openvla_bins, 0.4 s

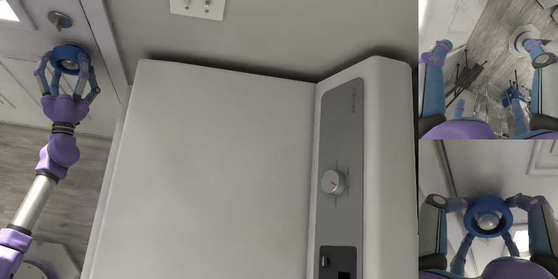R -404 -220 1097, 3 -98 20, -66 -17 -73, 102, tips 0 -61 178, 61 1 179, 0 61 179, -60 1 178. L -992 -179 740, -6 32 95, 95 32 -4, 195, tips 0 110 179, 110 0 179, 0 -110 179, -110 0 179. Camera 1876, 6 -32 -95

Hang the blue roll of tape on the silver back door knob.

128 126 135 128 128 128 114 128 128 128 128 128 128 128 128 128 128 128 128 128 128 128 128 128 128 255 128 128 128 128 128 128 128 128 128 128 128 128
